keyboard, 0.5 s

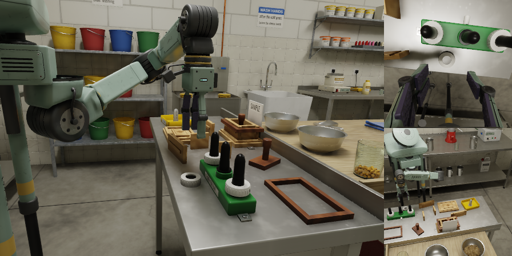R 15 161 605, 1 100 0, 33 -1 -94, 66. Base. Camera 1193, 1 26 97, 100 -4 0

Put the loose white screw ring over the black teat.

> a4 f81 w1
